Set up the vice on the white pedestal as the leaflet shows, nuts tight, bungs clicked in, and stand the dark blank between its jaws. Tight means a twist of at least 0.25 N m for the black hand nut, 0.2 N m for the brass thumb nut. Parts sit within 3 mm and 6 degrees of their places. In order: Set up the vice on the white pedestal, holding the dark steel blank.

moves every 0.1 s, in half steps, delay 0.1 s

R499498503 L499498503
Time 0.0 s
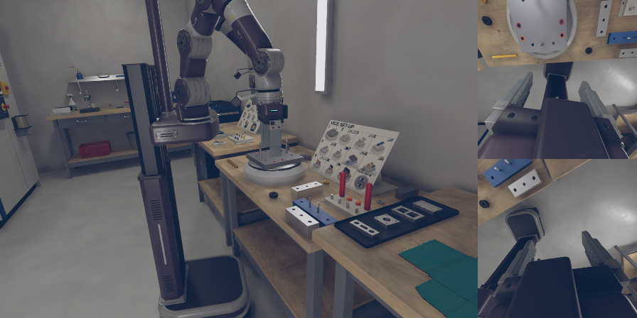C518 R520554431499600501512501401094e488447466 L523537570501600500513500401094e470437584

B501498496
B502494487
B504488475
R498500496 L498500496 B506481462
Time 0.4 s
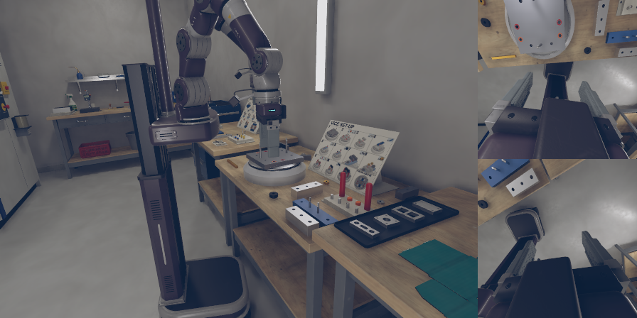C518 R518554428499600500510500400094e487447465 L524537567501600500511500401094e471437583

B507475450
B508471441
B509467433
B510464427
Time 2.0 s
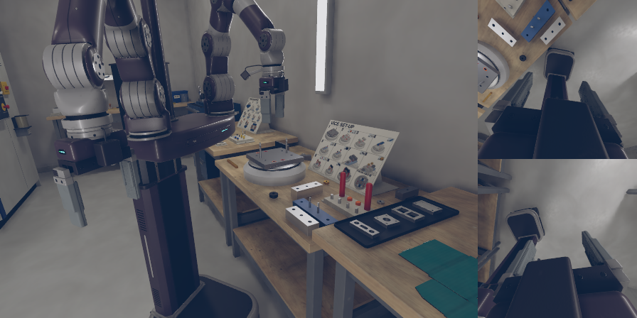C518 R441554357500600501449501414094e438446405 L529537465500600500449500414094e495437509

hold
hold
hold
R498502501 L498502501
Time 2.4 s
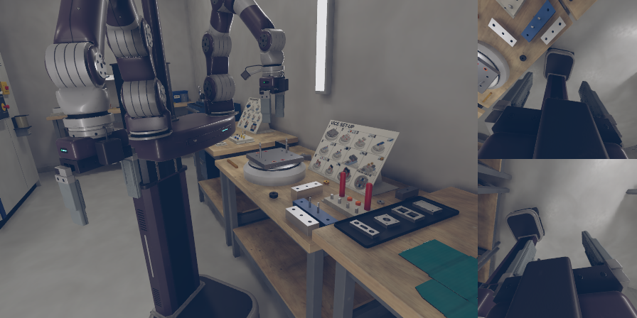C518 R442554357500600501449501414094e438447405 L529537466500600500450500414094e496437509

R500510504e500512500 L500512504e500512500
R502526504e501528502 L500528504e500530500
R502540504e500542500 L502542504e500542500
R501550502e500548496 L501550502e503546497
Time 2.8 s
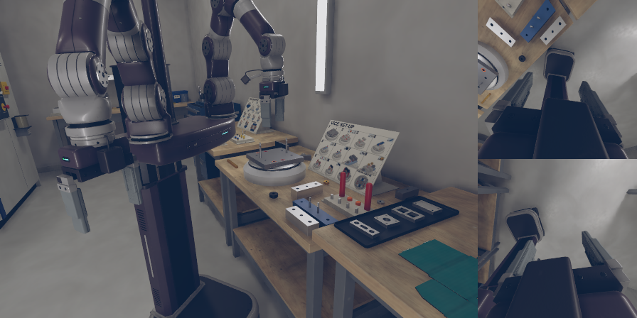C518 R442559357500600501449501414094e438450404 L529542466500600500450500414094e496440509

R499548503e500546496 L499548503e503544497
R499542503e499542498 L499544503e502542499
R499538503e500540500 L499540503e500540500
R499538503e500542500 L500538504e498540501
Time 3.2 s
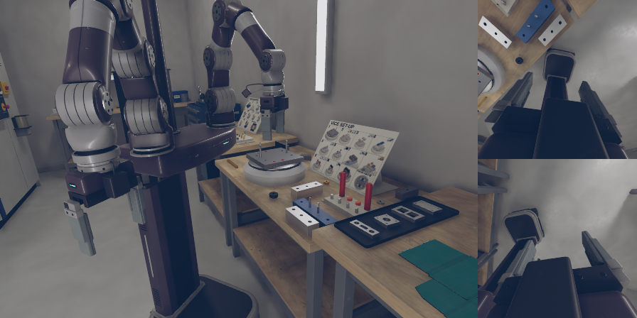C518 R442569357500600501449501414094e438459404 L529552466500600500450500414094e496450508

R501532502e500538504 L502534504e497540503
R501522502e499532509 L501524502e496536506
hold
hold
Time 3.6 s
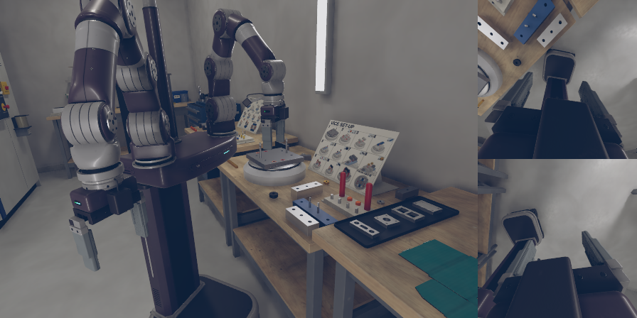C518 R442576357500600501449501414094e438468405 L529559466500600500450500414094e496458509

hold
hold
hold
L519508509500486500460
L543518515500470500460
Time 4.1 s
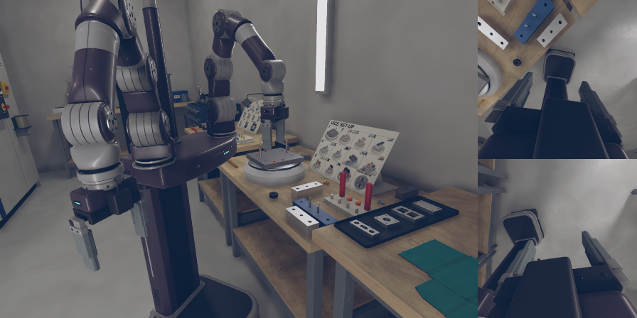C518 R442575357500600501449501414094e438468405 L529559466500600500450500414094e496459509

L564526519500454500460
L578532522500442500478
L585536523499438498500
L588538524499436498500
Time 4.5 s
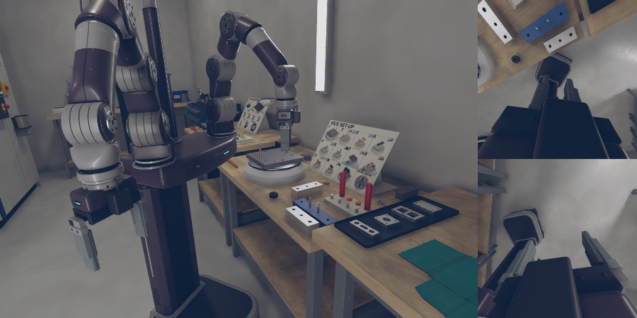C518 R442575357500600501449501414094e438468405 L541564469499600500479500402032e504462506

L588538524499436498500
L588536524501436497500
L588536524501438497500
L588536524498438496500
